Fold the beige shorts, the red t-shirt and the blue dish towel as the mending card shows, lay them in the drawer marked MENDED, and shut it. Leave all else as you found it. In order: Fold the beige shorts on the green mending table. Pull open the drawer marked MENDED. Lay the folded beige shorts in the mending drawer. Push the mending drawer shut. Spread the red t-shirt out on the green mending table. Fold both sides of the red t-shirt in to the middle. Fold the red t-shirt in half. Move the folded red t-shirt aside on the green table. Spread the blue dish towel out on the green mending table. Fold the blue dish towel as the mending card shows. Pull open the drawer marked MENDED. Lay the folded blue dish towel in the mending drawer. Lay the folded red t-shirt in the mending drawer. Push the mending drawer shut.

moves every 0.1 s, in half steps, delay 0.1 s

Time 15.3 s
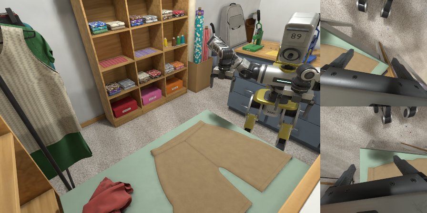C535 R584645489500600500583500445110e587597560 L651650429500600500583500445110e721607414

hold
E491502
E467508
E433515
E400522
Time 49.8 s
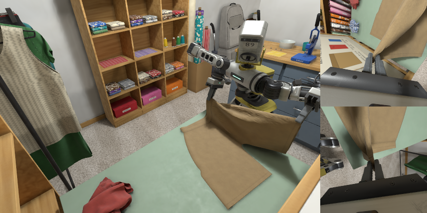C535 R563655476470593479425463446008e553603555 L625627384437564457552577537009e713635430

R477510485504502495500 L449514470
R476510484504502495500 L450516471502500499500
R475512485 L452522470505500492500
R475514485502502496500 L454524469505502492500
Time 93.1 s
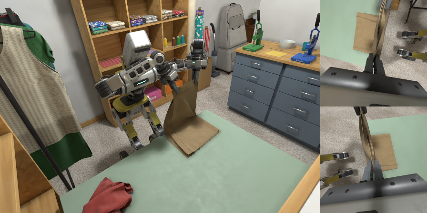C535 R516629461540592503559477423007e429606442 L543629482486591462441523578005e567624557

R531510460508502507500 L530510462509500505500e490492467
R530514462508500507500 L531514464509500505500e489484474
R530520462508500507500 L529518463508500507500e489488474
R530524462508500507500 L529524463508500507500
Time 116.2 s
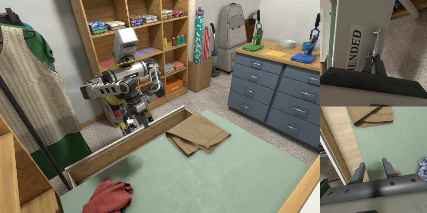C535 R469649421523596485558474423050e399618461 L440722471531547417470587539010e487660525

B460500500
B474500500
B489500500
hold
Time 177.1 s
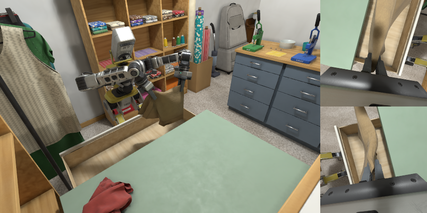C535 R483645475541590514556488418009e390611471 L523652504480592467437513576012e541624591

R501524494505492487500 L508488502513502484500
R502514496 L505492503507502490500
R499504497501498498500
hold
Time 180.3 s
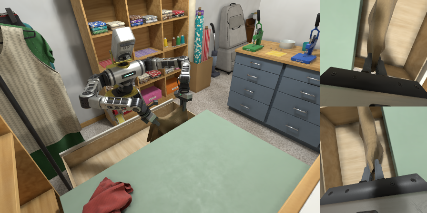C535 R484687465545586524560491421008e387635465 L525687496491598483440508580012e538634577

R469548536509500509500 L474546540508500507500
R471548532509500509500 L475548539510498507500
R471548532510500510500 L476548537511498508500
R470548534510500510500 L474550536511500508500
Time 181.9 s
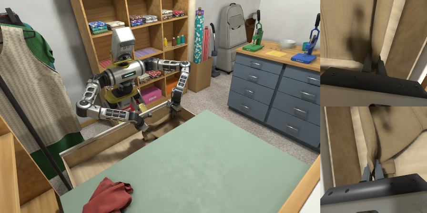C535 R465717489530584545559521422008e380648464 L507716520474596506441479578012e541646584

R489508508 L493508512
hold
hold
hold
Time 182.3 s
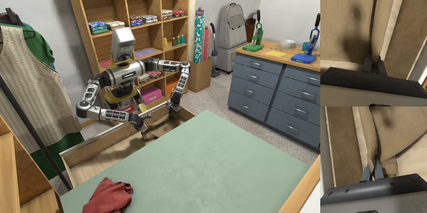C535 R463719491528584547559524423009e380649464 L505718522472596508441476578012e541647584

hold
R504482488494500499500e503482499 L506482494497500496500
R511464479490500497500e501468498 L513462484492500493500
R516452475488500493500 L519452478489500492500
R516454475488498493500 L520454476489500492500
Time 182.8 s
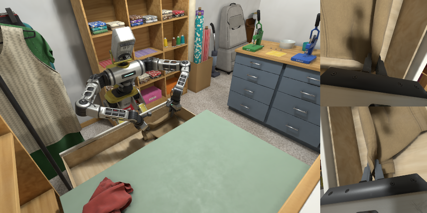C535 R465714489530585543559519422008e380646464 L507713520475597504441481578012e541645584

R517452473488500493500 L520452475489500492500
R518452471488500493500 L520452475489498492500
R522448468489500492500 L523450474489498492500
R523446467487500491500 L524446472489500492500
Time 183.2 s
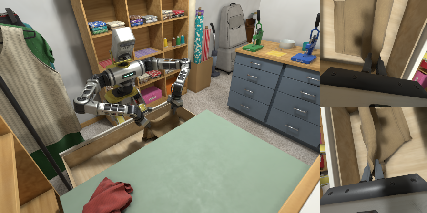C535 R469704483536586536560508421008e379641464 L511703514481598496440491579012e541640585

R523444465486500492500 L526444469488500489500
R523442465486500492500 L527442467488500489500
R524444463486500492500 L527444467487500491500
R524446463487500491500 L527446467487500491500
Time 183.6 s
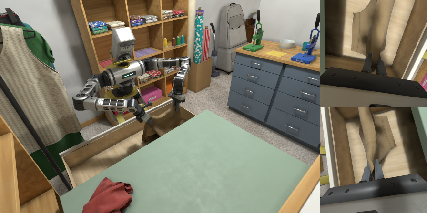C535 R475691475542586527560496420008e380635464 L517690506489598486440504580012e541634584

R524452463489500492500 L527452467487500491500
R523456465489500492500 L526456469487500491500
R523462467488500493500 L525464470489498492500
R522466468488502493500e510480503 L523468469489498492500
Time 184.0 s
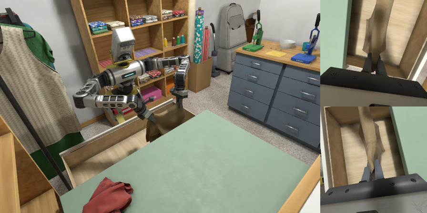C535 R481682469548585521560485421008e383632465 L522681500495597478440515579012e540631583

R522470468488502493500e510482503 L522472471489500492500
R521474470488500493500e510486503 L521474473489500492500
R520482472489500492500 L521480473490500493500
R519486469490500493500 L521486473490500493500
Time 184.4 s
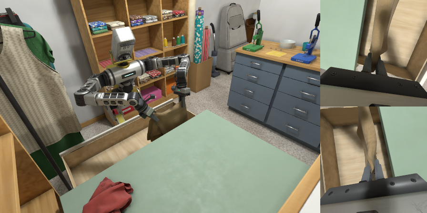C535 R485677463552584514559477423008e384630465 L526677494500596471441523577012e539630581

R521492470491500495500 L521492473492500493500
R521496470493500496500 L524498472494500494500
R521502470493502496500 L524502472494500494500
R521504470493502496500 L521506473494500494500
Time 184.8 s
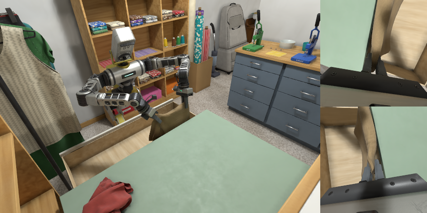C535 R490676457556583510558470424008e388631465 L531676488504594466443530576012e538630578

R520508472493500496500 L520510475494500494500
R517512473495500497500 L520512475495498497500
R509508482 L515510485
R504502493 L507504495498500499500
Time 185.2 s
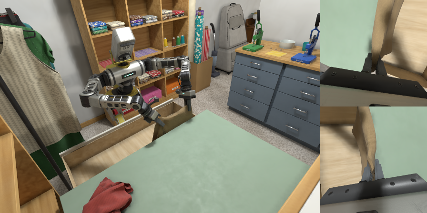C535 R493679452557582507557466425008e391632466 L535678483506593463443533575011e537631575

R499498497498500499500 L502500501
hold
hold
hold
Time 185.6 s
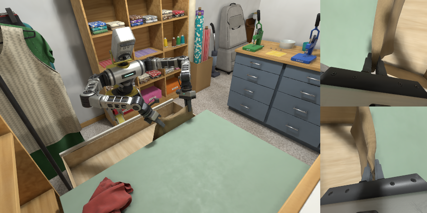C535 R493679452558581507557466425008e392633466 L535678483506593463443534575011e537631575

hold
hold
hold
hold
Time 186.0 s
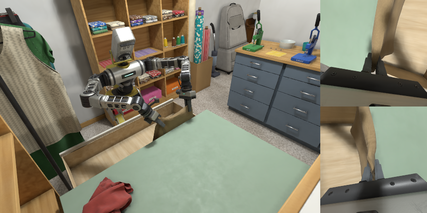C535 R493679452558581507557466425008e392633466 L535678483506593463443534575011e537631575

hold
hold
hold
hold
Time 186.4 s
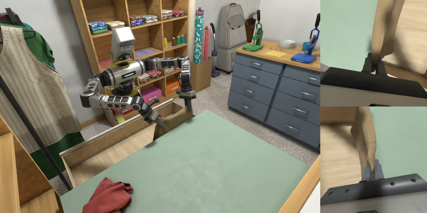C535 R493679452558581507557466425008e392633466 L535678483506593463443534575011e537631575

hold
hold
R491478509498502499500 L494480511496500498500e504486514
R486458517495502497500 L487460520496500495500e506476526
R482446520493500496500 L485446524494500494500e505472528
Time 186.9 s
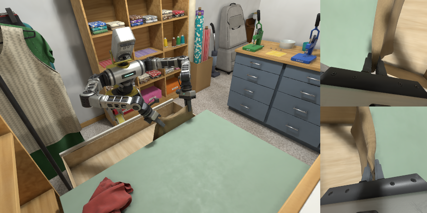C535 R493678452558581506557465425008e391632466 L535677483507592462444535575011e537631576

R485446515493500496500 L488446518494498494500
R490442510494500494500 L491444513493498496500
R492438507492500493500 L494438511493500496500
R496432503491500495500 L499432506492500493500
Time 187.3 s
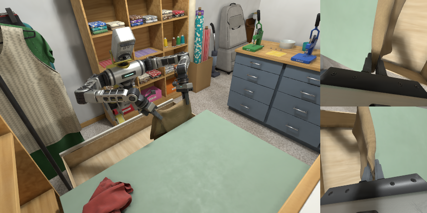C535 R490664456562579502555459427008e385625466 L532664487511590457445541572011e538624581

R498424499489500494500e493462510 L502424501491500491500
R502414496489500492500 L504414497489500492500
R503408495487500491500 L505408496489500492500
R505410491489500492500 L506412494489500492500
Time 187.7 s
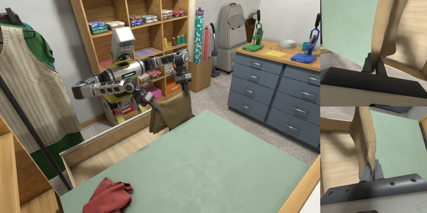C535 R490648456566575497553451431008e384618468 L532648487515586451447549569011e537618582

R506420489489502492500 L507420492488500489500
R506440489489502492500 L509438491488498489500
R508458489487500491500 L511458488489498492500
R517478477487500491500 L519480478487500491500
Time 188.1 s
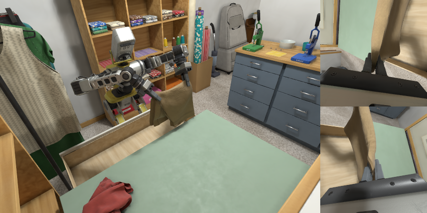C535 R491634454570571491550443434008e384614470 L533633486520581445450557566011e535614582

R525492466487500491500 L527492467487500491500
R536500449487500491500 L538500450488500489500
R547502434487500491500 L548502437486500488500e490506467
R554502425487500491500 L558502427485500490500e486508458
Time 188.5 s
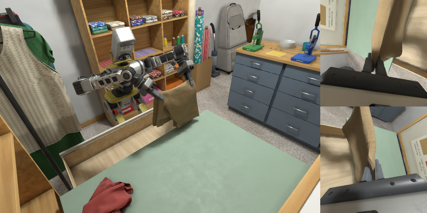C535 R498631446575564484545433441008e391616469 L539631477526574437455567560011e534615578

R558502422485502490500 L561500424485500490500
R554500425485502490500 L558502427486500488500
R548502433485500490500 L551502434486500488500
R536502449486500488500 L538500450485500490500
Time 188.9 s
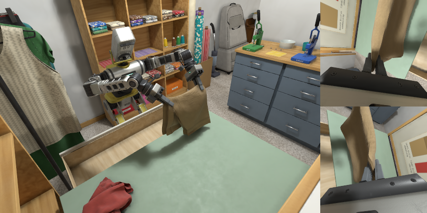C535 R510632430579557479540425448008e405621472 L551631461531565431460575553011e529618567

R523502465488502489500 L526502469487498491500
R511506483 L512506486
R503514495498502499500 L504514497498500499500
R496528503503500504500 L500528504502500501500
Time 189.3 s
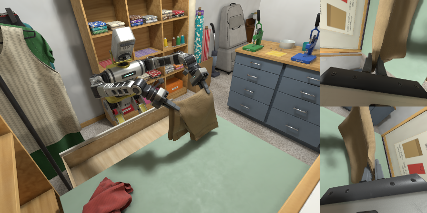C535 R514633425582552475536420452008e408623472 L556632456534559427464580548011e529620565

R493538505 L496540507504500502500
R491546509504500502500 L494546511504500502500
R490548510504500502500 L492548511504500502500
R489550512503500504500 L492550514503500504500
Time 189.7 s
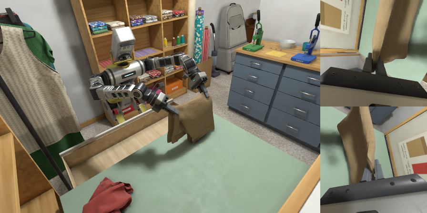C535 R513641426581554477538422450008e404627470 L554641457533561428463578550011e531623567

R488550514504502505500 L490550515504500505500
R484546517506502506500e477504492 L487548520507500504500
R480546521508500507500e474500493 L482546525509500505500
R476544528508500507500e471504491 L479544530510498507500
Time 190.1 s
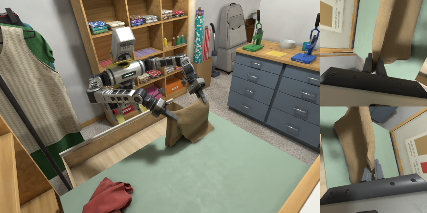C535 R511650429579557478540425448008e401628468 L552650460531564430461576552011e533626570

R472548535510500507500e466506491 L477546535510498507500
R470548538510500507500 L472548539510500507500
R467548541510500507500 L470550543510500507500
R467548541510500507500 L469550545510500507500
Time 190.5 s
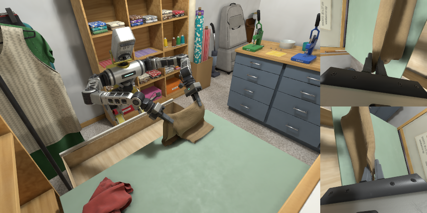C535 R505661437576563482544431443008e392629466 L546661468527571435456569557011e537629576

R467550541510500507500 L469550545510500507500
R467550539510500507500 L471550541511500508500
R467550539510500510500 L470548538511500508500
R468550537510500510500 L471548541512500507500e507504520
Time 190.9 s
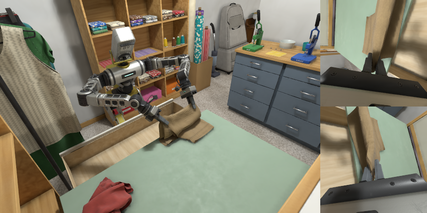C535 R498671445573567487547437438008e386631465 L540671477523577440453563562011e540631581

R467550539510500507500 L471550541511500506500e507506520
R467548539510500507500 L471548541510500507500e507510520
R467548539510500507500 L470550543511498508500e507514517
R468548542510500507500 L470548543511498508500e505510516
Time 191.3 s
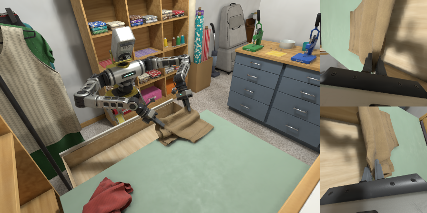C535 R492680453570571491550443434008e383632465 L534680484520581445451557566011e541632584

R470546538510500507500 L472546539510500507500
R480530524 L481528526
R491512509503500504500 L493512512504500502500
hold
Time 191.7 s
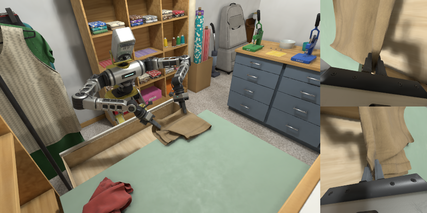C535 R487689460567574496552449431008e379635465 L529688491516585449448551568011e542635588

hold
hold
L500500500
R497504501 L499504502502500501500
R491522509503502504500e500496500 L493522512505500503500
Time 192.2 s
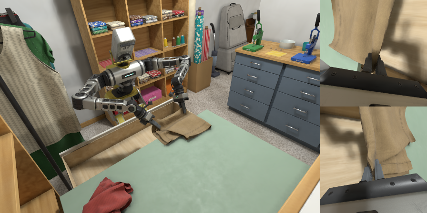C535 R486689461566575496553450431008e379635465 L528689492516585450448550569011e542635587

R483538518506502506500 L486540522507500504500
R480546524508500507500 L481546526508500507500
R480546525508500507500 L481546526508498507500
R479544527508500507500 L480544528508500507500
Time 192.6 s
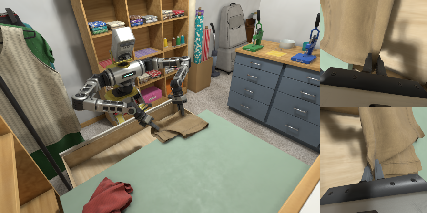C535 R483698465563577500554456428008e378637464 L525697496513588454446545571011e542638588

R477542526508500507500 L480542528509500505500
R478540524508500507500 L480540528509500505500
R478538524507500508500 L480540528510500507500
R479538527510500510500 L480538528513500509500
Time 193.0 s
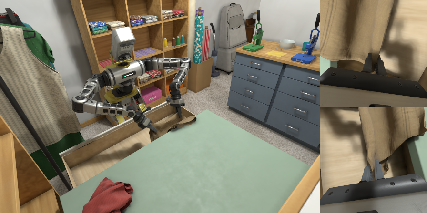C535 R479705470560580504555461426008e377639464 L521705501510591459445540573011e542640589

R479538527514500512500 L480536528515500510500
R477536526516500513500 L480534528517500511500
R477532526514500512500 L479532530516500513500
R477528526514500512500 L479528530517500511500
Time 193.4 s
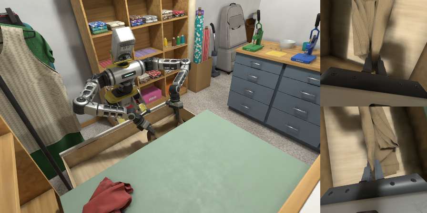C535 R474713477553584512558474423008e377643464 L516713508501595469442526577011e542643589

R479522527516500513500 L480524528517500511500
R480518525517500514500 L481518526518500512500
R480514524517500514500 L481514526517500514500
R480512524517500514500 L482510525517500514500
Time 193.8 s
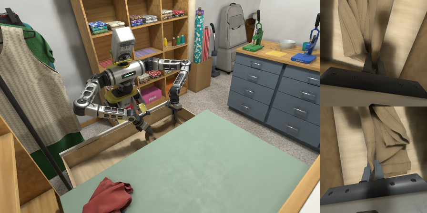C535 R470717482546586523560489421008e378645464 L512717513493598481440511579011e542645588

R480510524517500514500e504502500 L482508525519500515500
R480508524517500514500e509504500 L483506523520500513500
R481506522517500514500e509506500 L483506523518500512500
R482504520519500515500e504508500 L483504523519500515500
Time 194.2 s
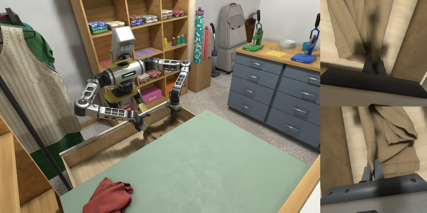C535 R467719486538587532560503420008e378645464 L509718517485598492440497580011e542645587

R482500520519498515500e509506500 L484500521519500515500
R485500519519498515500 L485500519521500516500
R486500517517500514500 L488502518520500513500
R491500509510500510500 L493502512511500508500
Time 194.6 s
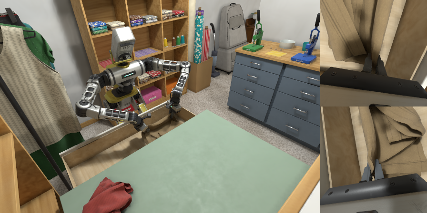C535 R464719491529584545559522422008e380648464 L505719522473596507441478578011e541647585

R495500504
hold
hold
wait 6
R501496498500500500500 L501494498
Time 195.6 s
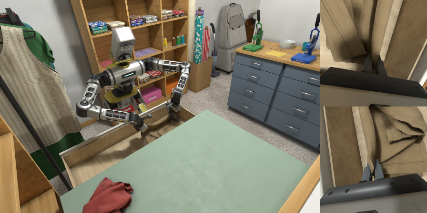C535 R463719491527584546559524422008e380648464 L505719522472596508441476577011e541647585

R505476491494500494500 L506474494494500494500
R510454485487500491500 L512454486488500489500
R513442480482500488500 L515444481483500486500
R515444476482500488500e491480500 L517444477483500486500e504464514
